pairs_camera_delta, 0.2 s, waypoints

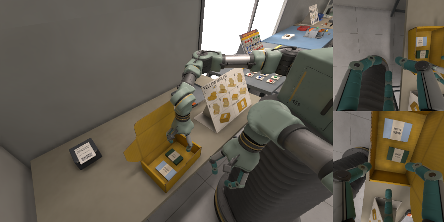R 75 142 700, 6 77 63, -42 -55 72, 86, tips 0 -51 146, 44 26 146, -44 26 146. L 185 204 481, -21 78 59, -93 -35 12, 36, tips 0 26 147, 22 -13 146, -22 -13 146. Base. Camera 703, -6 -77 -64

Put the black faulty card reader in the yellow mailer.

R: position x=+58 y=-102 z=-9 rotation rx=+0.1 ry=+0.1 rz=+0.0 grip=+1 thumb thumb_x=+0 thumb_y=+0 thumb_z=+0 index index_x=+0 index_y=+0 index_z=+0 middle middle_x=+0 middle_y=+0 middle_z=+0 | L: position x=+0 y=+0 z=+1 rotation rx=+0.0 ry=-0.1 rz=+0.2 grip=+2 thumb thumb_x=+0 thumb_y=+0 thumb_z=+0 index index_x=+0 index_y=+0 index_z=+0 middle middle_x=+0 middle_y=-1 middle_z=+0 | base forward=+0 left=+0 turn_left=+0.0
